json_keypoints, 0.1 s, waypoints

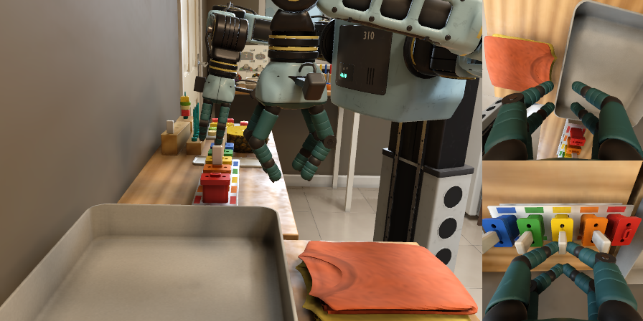R 458 -35 144, 17 -4 -98, 34 94 2, 6, tips 19 -11 130, 19 11 130, -19 6 128, -19 -5 128. L 467 362 200, 0 0 -100, 99 -16 0, 25, tips 19 21 131, 19 -21 131, -19 -20 131, -19 21 131. Base. Camera 702 835 367, -32 -90 -29, -94 34 1
{"right": {"points": [437.7, -30.1, 262.4, 453.5, -47.3, 144.0, 462.3, -23.0, 144.5], "thumb": [19.4, -10.9, 130.4], "index": [18.6, 11.2, 130.5], "middle": [-18.6, 5.8, 128.2], "ring": [-18.6, -5.0, 128.0]}, "left": {"points": [467.3, 362.3, 319.9, 489.6, 358.4, 199.9, 444.9, 365.8, 199.9], "thumb": [18.6, 20.9, 130.8], "index": [18.6, -20.5, 131.1], "middle": [-18.6, -20.4, 130.6], "ring": [-18.6, 20.8, 131.1]}, "base": [0.0, 0.0, 0.000]}

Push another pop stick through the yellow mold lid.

{"right": {"points": [436.9, -30.9, 261.1, 454.6, -44.3, 142.8, 461.3, -25.5, 143.3], "thumb": [18.4, 4.1, 123.6], "index": [15.6, -12.5, 117.7], "middle": [-18.6, -8.9, 120.0], "ring": [-18.6, 9.7, 119.9]}, "left": {"points": [467.1, 361.4, 320.1, 489.4, 357.6, 200.1, 444.7, 365.1, 200.1], "thumb": [18.6, 20.3, 130.8], "index": [18.6, -20.1, 131.0], "middle": [-18.6, -20.1, 130.7], "ring": [-18.6, 20.1, 130.5]}, "base": [-0.2, 0.3, 0.000]}
